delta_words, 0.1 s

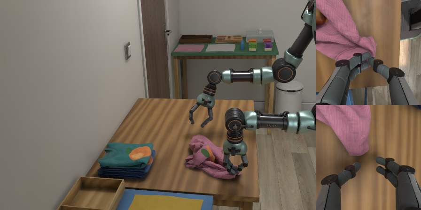R 143 792 1593, -39 89 -25, -92 -35 18, 32, tips 0 -25 146, 12 24 146, -12 25 146. L 250 817 1210, 5 99 13, 94 0 -35, 0, tips 0 8 146, 12 -4 147, -12 -5 146. Base. Camera 861, -3 39 92, 100 7 0

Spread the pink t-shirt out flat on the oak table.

R right 15 up 2 near 21 tipnear 3 cw 4 close 1t500499500i500500500m500500500 L right 0 open 1t500475486i500518490m500518491 B500500500
